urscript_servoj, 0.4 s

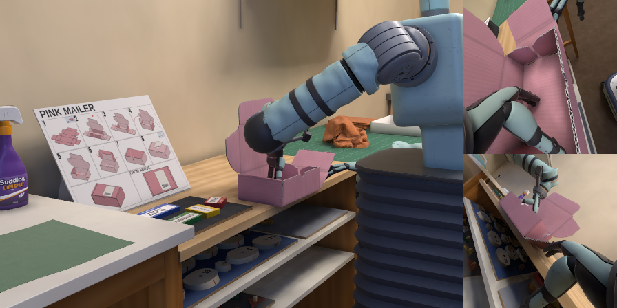R joints -22 28 -8 116 87 -27 -56, 340 -221 749, 46 29 -84, 70 45 55, 81, tips 13 -21 98, 17 98 99, 4 97 101. L joints 57 26 -62 96 76 -96 48, 428 20 792, -17 34 -93, -57 73 37, 81, tips 13 10 103, 18 -89 104, 3 -88 105. Torso joints 240. Base. Camera -341 1462 1196, 52 -83 -19, -85 -53 0
servoj([-0.3834, 0.4862, -0.1358, 2.0192, 1.5145, -0.4713, -0.9797]) # right
rq_move(0) # right
set_thumb([0.013, -0.021, 0.098]) # right
set_index([0.017, 0.098, 0.099]) # right
set_middle([0.004, 0.097, 0.101]) # right
servoj([0.9945, 0.4620, -1.0758, 1.6756, 1.3311, -1.6838, 0.8368]) # left
rq_move(0) # left
set_thumb([0.013, 0.010, 0.103]) # left
set_index([0.018, -0.089, 0.104]) # left
set_middle([0.003, -0.088, 0.105]) # left
set_torso([0.240])
set_base([0.000, 0.000, 0.0000])

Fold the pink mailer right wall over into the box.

servoj([-0.3162, 0.5702, -0.1181, 2.1305, 1.5293, -0.5323, -0.8525]) # right
set_thumb([0.013, -0.012, 0.102]) # right
set_index([0.017, 0.080, 0.105]) # right
set_middle([0.004, 0.078, 0.105]) # right
servoj([0.9994, 0.4424, -1.0912, 1.6234, 1.3590, -1.6956, 0.8201]) # left
set_index([0.018, -0.089, 0.105]) # left
set_middle([0.005, -0.108, 0.100]) # left
set_torso([0.239])
set_base([0.000, 0.000, 0.0001])
